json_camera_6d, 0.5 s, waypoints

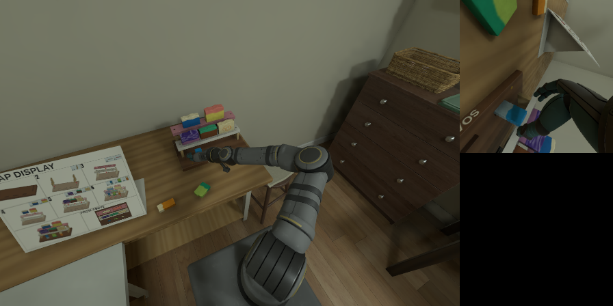R -145 3 887, -23 -23 94, -96 21 -18, 62, tips 13 2 105, 20 77 105, 5 77 105. Base. Camera 735, 0 -67 -74
{"arm": {"position": [-0.145, 0.003, 0.887], "rotation": [0.160, 0.949, 0.270, -0.959, 0.215, -0.184], "gripper": 0.062, "thumb": [0.013, 0.002, 0.105], "index": [0.020, 0.077, 0.105], "middle": [0.005, 0.077, 0.105]}, "base": [0.000, 0.000, 0.000]}

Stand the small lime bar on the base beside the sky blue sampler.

{"arm": {"position": [-0.140, 0.100, 0.826], "rotation": [-0.202, 0.976, -0.079, -0.969, -0.188, 0.159], "gripper": 0.062, "thumb": [0.013, 0.002, 0.105], "index": [0.020, 0.077, 0.105], "middle": [0.005, 0.077, 0.105]}, "base": [0.000, 0.000, 0.000]}
